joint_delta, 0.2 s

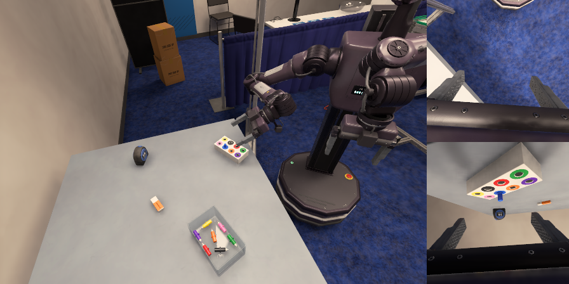R joints -15 59 9 136 7 -105 72, 429 -456 102, 40 -75 -53, 88 47 0, 110. L joints 133 -14 -120 60 -77 56 159, 506 -84 188, 0 0 -100, 0 100 0, 110. Torso joints 589. Camera 1008 -267 653, -63 -33 -70, -39 92 -7

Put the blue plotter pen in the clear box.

R484531488482499527542460 L500499501500500499501500
